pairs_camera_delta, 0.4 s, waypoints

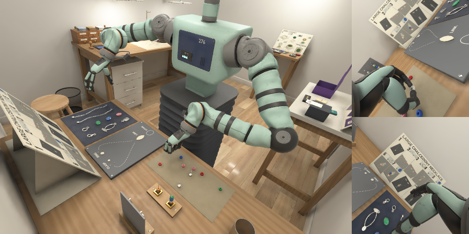R -319 -134 765, -10 81 57, -69 36 -63, 81, tips 13 -10 103, 18 89 104, 3 90 105. L -13 146 747, -10 81 57, 78 -29 55, 3, tips 15 -27 90, 16 -48 92, 6 -36 57. Base. Camera 582, 10 -81 -57

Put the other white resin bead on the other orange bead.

R: position x=+0 y=+1 z=+0 rotation rx=+0.1 ry=+0.0 rz=+0.0 thumb thumb_x=+0 thumb_y=+0 thumb_z=+0 | L: position x=-22 y=+29 z=-99 rotation rx=+0.7 ry=-4.1 rz=-3.1 grip=-3 thumb thumb_x=+0 thumb_y=-3 thumb_z=-1 index index_x=+0 index_y=+4 index_z=-1 middle middle_x=+0 middle_y=+0 middle_z=-2 | base forward=+0 left=+0 turn_left=+0.0
